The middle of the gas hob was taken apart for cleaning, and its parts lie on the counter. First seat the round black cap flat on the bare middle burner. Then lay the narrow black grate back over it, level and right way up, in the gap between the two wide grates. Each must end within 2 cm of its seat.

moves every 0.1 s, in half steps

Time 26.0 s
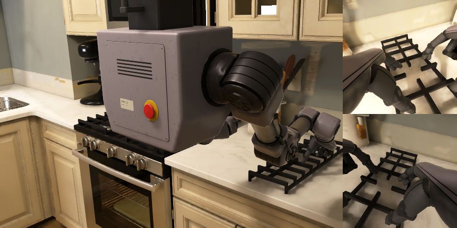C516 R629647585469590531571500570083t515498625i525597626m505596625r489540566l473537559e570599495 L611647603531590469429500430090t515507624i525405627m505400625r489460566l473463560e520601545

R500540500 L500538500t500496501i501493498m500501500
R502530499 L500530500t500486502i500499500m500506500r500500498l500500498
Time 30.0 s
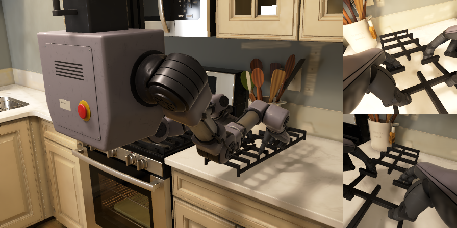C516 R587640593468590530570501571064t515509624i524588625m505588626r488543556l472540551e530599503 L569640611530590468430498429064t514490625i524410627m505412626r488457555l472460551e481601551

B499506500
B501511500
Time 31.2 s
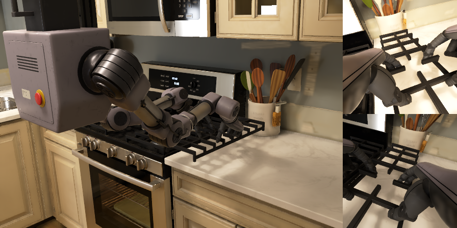C516 R552640629468590530570501571064t515509624i524588625m505588626r488543556l472540551e491599541 L534640646530590468430498429064t515490625i524410627m505412626r488457555l472460551e443601589

B500569500
B500567500
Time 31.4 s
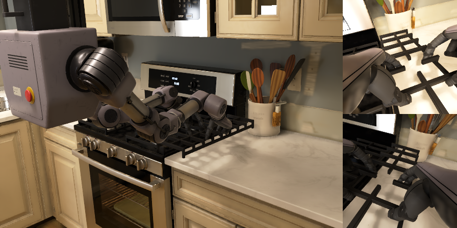C516 R539640641468590530570501571064t515509624i524588625m505588626r488543556l472540551e481599552 L521640659530590468430498429064t515490625i524410627m505412626r488457555l472460551e433601600

B499562500
B499556500
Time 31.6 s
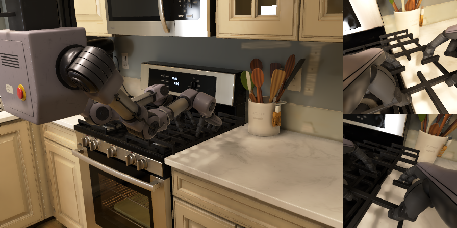C516 R532640649468590530570501571064t515509624i524588625m505588626r488543556l472540551e472599561 L514640666530590468430498429064t515490625i524410627m505412626r488457555l472460551e423601609

B499548500
B500540500
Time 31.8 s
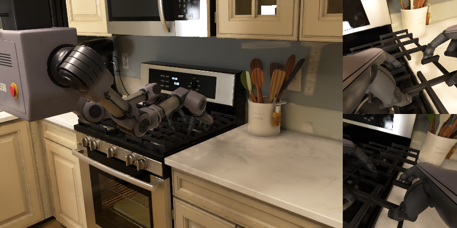C516 R522640658468590530570501571064t515509624i524588625m505588626r488543556l472540551e464599568 L503640676530590468430498429064t515490625i524410627m505412626r488457555l472460551e416601616

B500531500
B500521501
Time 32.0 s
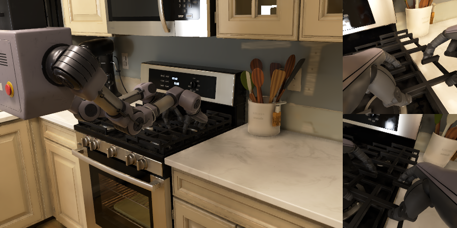C516 R517640663468590530570501571064t515509624i524588625m505588626r488543556l472540551e459599573 L499640681530590468430498429064t515490625i524410627m505412626r488457555l472460551e411601621

B500512501
B500507500
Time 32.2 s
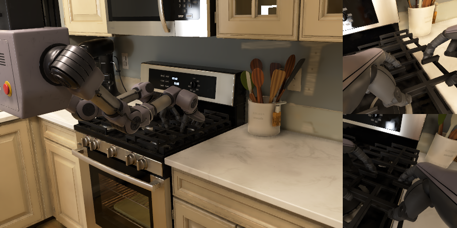C516 R515640665468590530570501571064t515509624i524588625m505588626r488543556l472540551e457599576 L497640683530590468430498429064t515490625i524410627m505412626r488457555l472460551e409601624

B501511500
B503521500
